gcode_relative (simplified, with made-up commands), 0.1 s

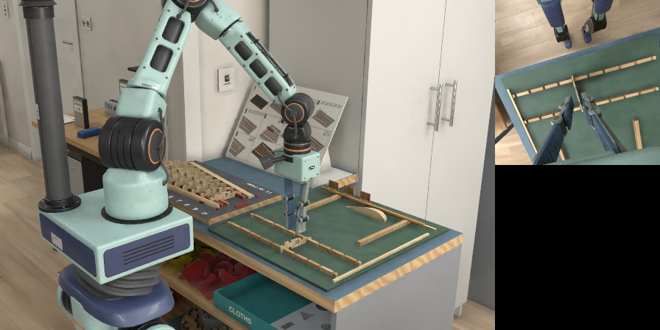R 403 -101 74, 0 0 -100, 0 100 0, 21. Base. Camera -592 -1081 701, 62 72 -33, 76 -65 -1

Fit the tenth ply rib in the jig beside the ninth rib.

G91 G1 X0.0 Y0.0 Z-5.2
